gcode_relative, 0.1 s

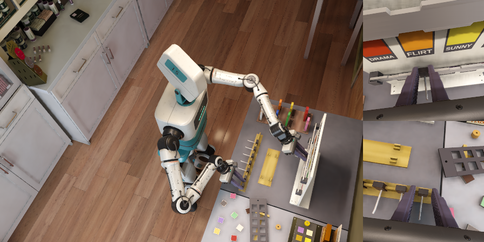R 430 -197 50, 58 -1 -82, -2 -100 0, 36. L 722 7 183, 66 -2 -75, -2 -100 0, 21. Base. Camera 590 -928 1897, -29 47 -83, 93 35 -13

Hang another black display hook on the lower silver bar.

T1 G91 G1 X0.2 Y-0.1 Z-0.4 A0.0 B0.0 C0.0 S14.3
T2 G91 G1 X0.0 Y0.0 Z-0.5 A0.0 B0.0 C0.0 S15.3
